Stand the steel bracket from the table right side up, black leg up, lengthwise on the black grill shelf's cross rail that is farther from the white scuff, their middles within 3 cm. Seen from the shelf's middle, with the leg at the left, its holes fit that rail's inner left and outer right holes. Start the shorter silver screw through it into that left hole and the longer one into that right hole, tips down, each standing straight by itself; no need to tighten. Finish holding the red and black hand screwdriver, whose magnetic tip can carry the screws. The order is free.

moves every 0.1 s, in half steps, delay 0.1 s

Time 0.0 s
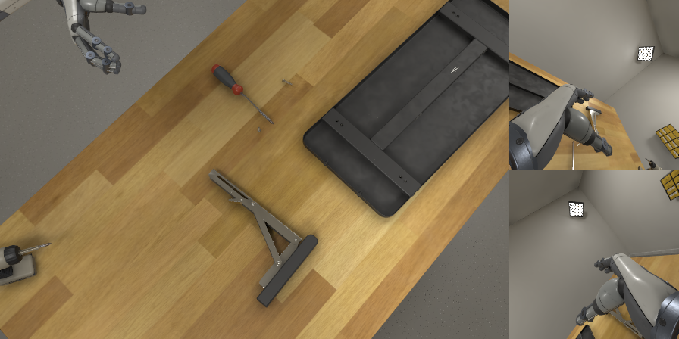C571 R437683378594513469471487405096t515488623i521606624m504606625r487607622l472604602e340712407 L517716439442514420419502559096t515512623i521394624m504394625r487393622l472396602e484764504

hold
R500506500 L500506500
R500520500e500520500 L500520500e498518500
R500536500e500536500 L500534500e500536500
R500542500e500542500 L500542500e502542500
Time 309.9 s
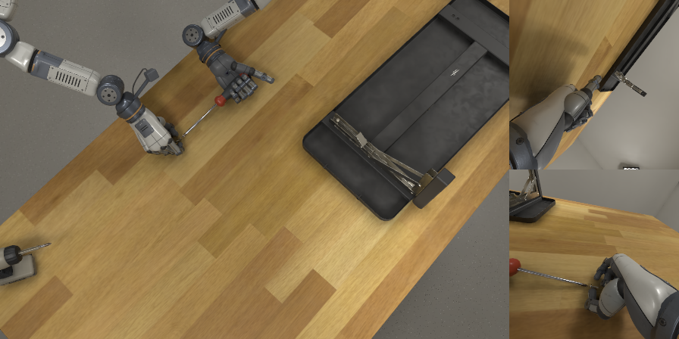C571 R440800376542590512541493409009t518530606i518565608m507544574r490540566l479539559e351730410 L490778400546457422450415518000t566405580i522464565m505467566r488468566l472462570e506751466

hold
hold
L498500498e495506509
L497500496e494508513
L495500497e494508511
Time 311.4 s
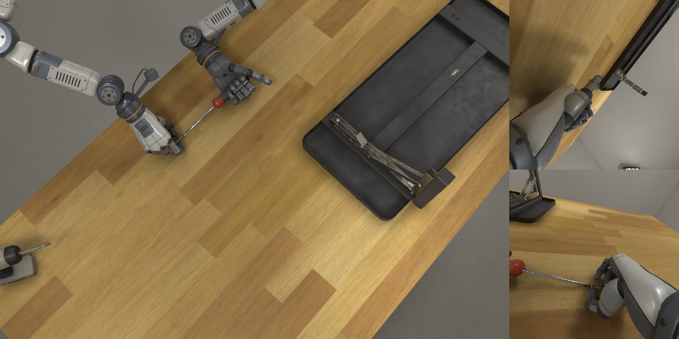C571 R440800376542590512541493409009t518530606i518565608m507544574r490540566l479539559e350730410 L489778399546457422450415518000t566405580i522464565m505467566r488468566l472462570e503753469

L502500502
hold
hold
hold
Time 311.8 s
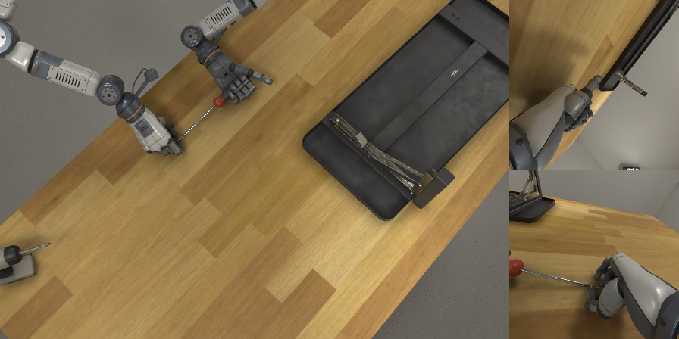C571 R440800376542590512541493409009t518530606i518565608m507544574r490540566l479539559e350730410 L489778400546457422450415518000t566405580i522464565m505467566r488468566l472462570e504753469

R490500502
R480500503
R476500504 L500498500
R476500504
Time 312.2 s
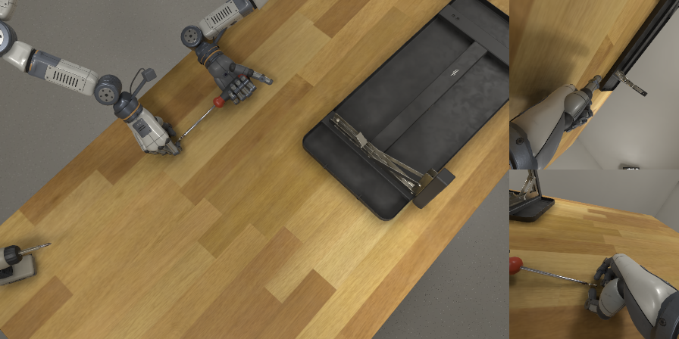C571 R438800376542590512541493409009t518530606i518565608m507544574r490540566l479539559e349730410 L489778400546457422450415518000t566405580i522464565m505467566r488468566l472462570e504753469

R484504503
R492508499
R498510498
R500508500
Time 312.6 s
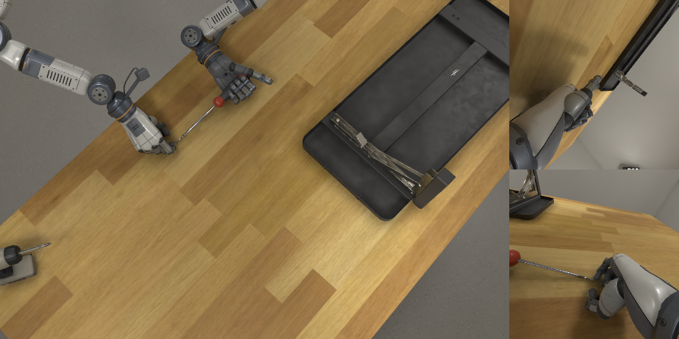C571 R434800376542590512541493409009t518530606i518565608m507544574r490540566l479539559e345730412 L489778400546457422450415518000t566405580i522464565m505467566r488468566l472462570e504753469

R500504502
hold
R500504500t499499501
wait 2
L500500498
L498500498
L497500496
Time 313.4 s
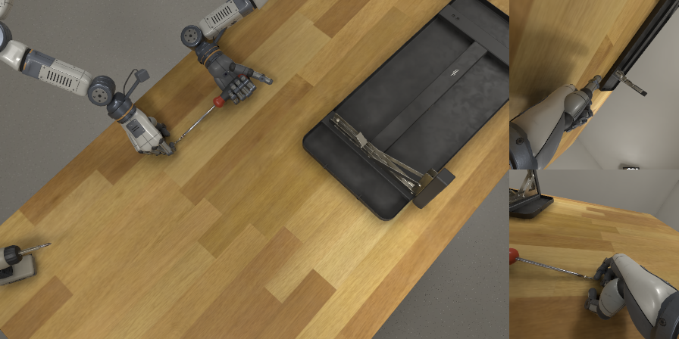C571 R434801376542590512541493409009t518530606i518565608m507544574r490540566l479539559e346730412 L489778400546457422450415518000t566405580i522464565m505467566r488468566l472462570e504753469

L497500496
Rt499499502
L498500498
Rt499498502 L497500496
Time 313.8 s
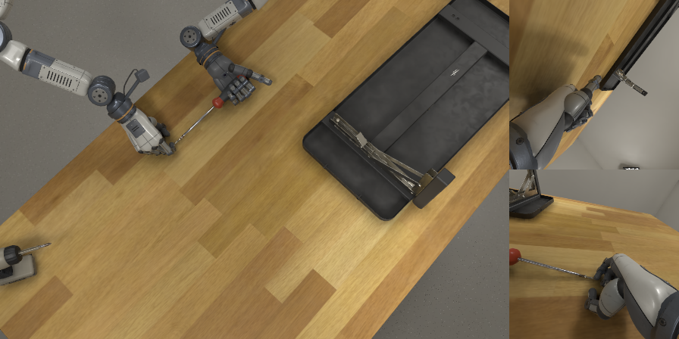C571 R434801376542590512541493409009t518530606i518565608m507544574r490540566l479539559e346730412 L489778399546457422450415518000t566405580i522464565m505467566r488468566l472462570e503753469

L497500496
hold
hold
Rt498498501
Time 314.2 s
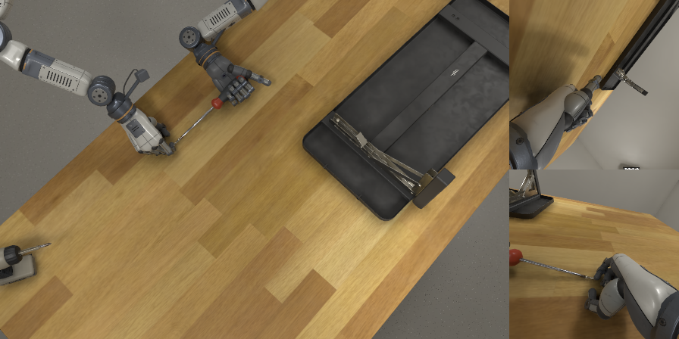C571 R434801376542590512541493409009t518530607i518565608m507544574r490540566l479539559e346730412 L488778399546457422450415518000t566405580i522464565m505467566r488468566l472462570e503754468

L498500498
hold
L498500498
hold
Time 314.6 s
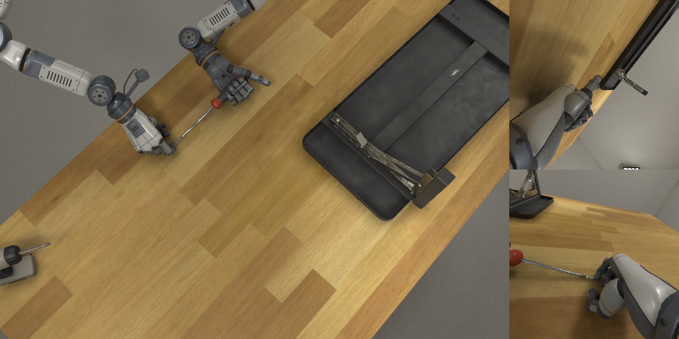C571 R434801376542590512541493409009t517530606i518565608m507544574r490540566l479539559e346730412 L488778399546457422450415518000t566405580i522464565m505467566r488468566l472462570e503754468

hold
hold
hold
hold
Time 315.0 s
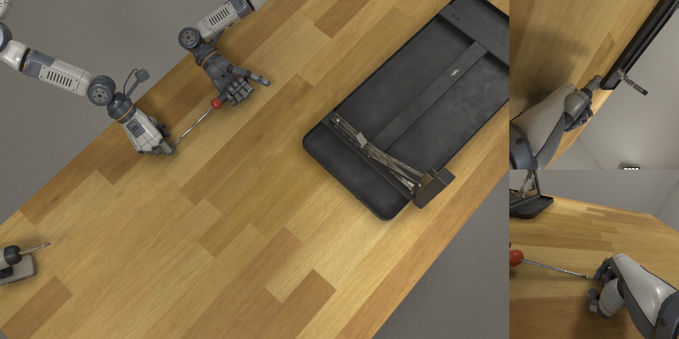C571 R434801376542590512541493409009t517530606i518565608m507544574r490540566l479539559e346730412 L488778398546457422450415518000t566405580i522464565m505467566r488468566l472462570e502754468

L502500498
hold
Rt499498501 L502498498
hold
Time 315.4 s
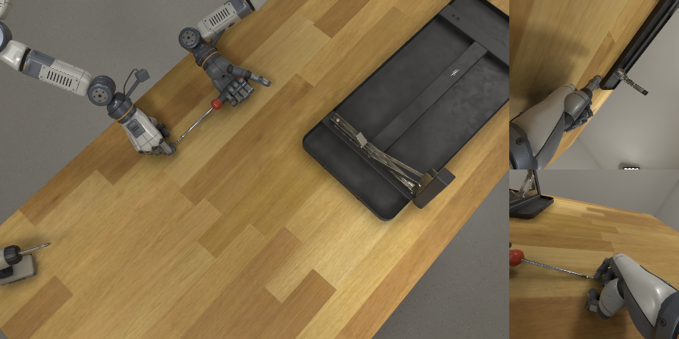C571 R434801376542590512541493409009t517530606i518565608m507544574r490540566l479539559e346730412 L488778398546457422450415518000t566405580i522464565m505467566r488468566l472462570e503754468

L502498498
hold
hold
hold
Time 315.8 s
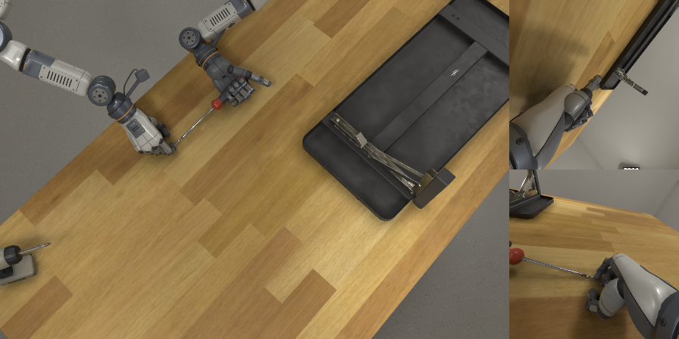C571 R434801376542590512541493409009t517530606i518565608m507544574r490540566l479539559e346730412 L488778398546457422450415518000t566405580i522464565m505467566r488468566l472462570e503754468

L500500502
L502500502
L502500502
L502498502
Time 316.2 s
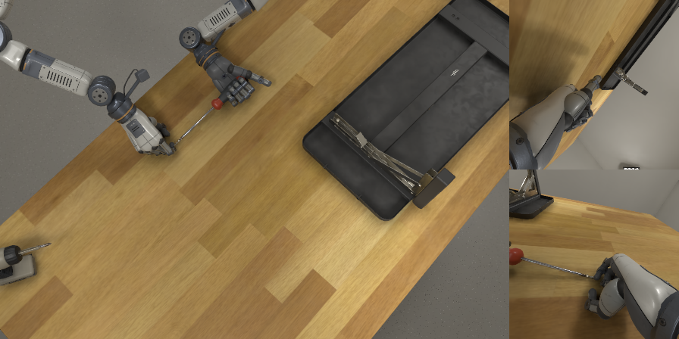C571 R434801376542590512541493409009t517530606i518565608m507544574r490540566l479539559e346730412 L488778398546457422450415518000t566405580i522464565m505467566r488468566l472462570e503753468

hold
hold
hold
R498498500500498502500 L502500502
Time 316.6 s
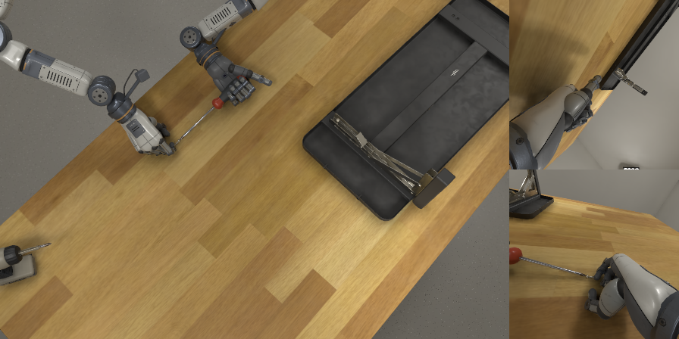C571 R434801376542590512541493409009t517530606i518565608m507544574r490540566l479539559e346730412 L489777398546457422450415518000t566405580i522464565m505467566r488468566l472462570e503753468

R500492498500496502500 L505500503
R505492495499490506500 L502498502
R510496496498484511500t501501500
R511498494496482511500t501502499
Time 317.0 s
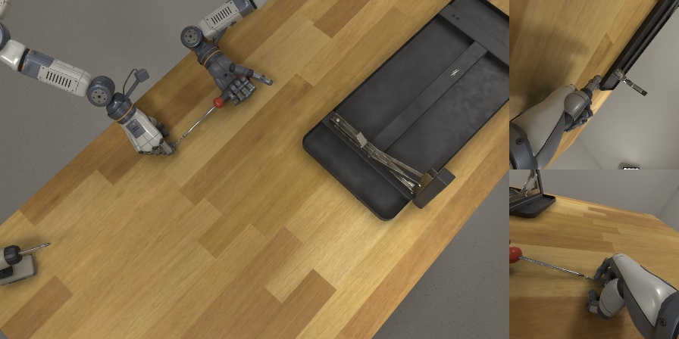C571 R435800376538592514546494412011t516528607i518565608m507544574r490540566l479539559e349725408 L489777399546457422450415518000t566405580i522464565m505467566r488468566l472462570e504753469

R511500494498480511500
R509500494498480512500e538464482
R509500494496482513500
R510502496498482512500
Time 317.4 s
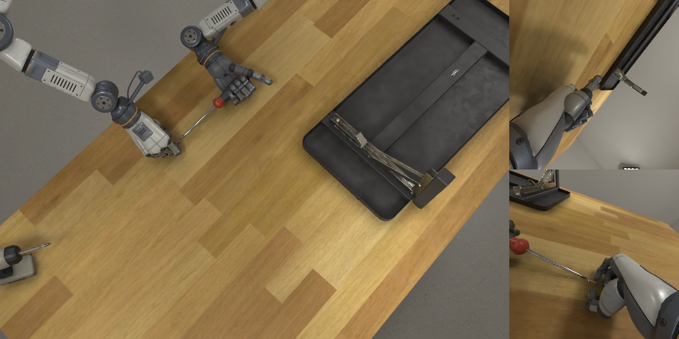C571 R436800375529594516558497418009t517530606i518565608m507544574r490540566l479539559e355719405 L489777399546457422450415518000t566405580i522464565m505467566r488468566l472462570e504753469

R510502496498482511500e547464488
R507504495497488507500e528490495
R504508497
R500508500
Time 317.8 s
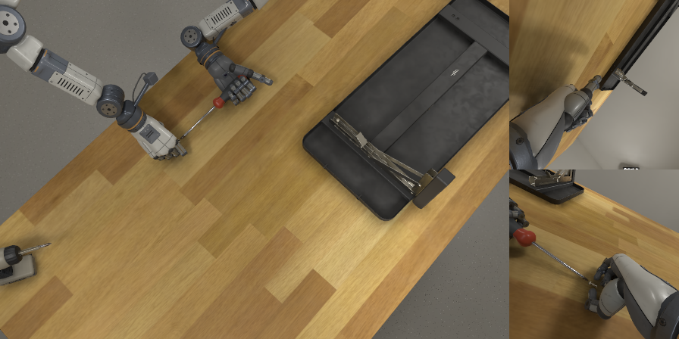C571 R438800374519597517567500426009t517530606i518565608m507544574r490540566l479539559e363712403 L489777399546457422450415518000t566405580i522464565m505467566r488468566l472462570e504753469

hold
hold
R500504502
Rt500504500i500495500e498510500
hold
